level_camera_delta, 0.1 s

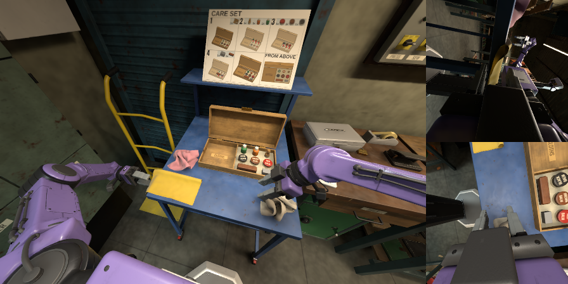R 171 451 239, -48 87 13, 25 -1 97, 43. L -309 600 363, 97 0 -26, 0 -100 0, 45. Base. Camera 1411, 0 69 72, 100 0 0

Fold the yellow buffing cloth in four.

R500500500 L516501495500500500500 B500500500
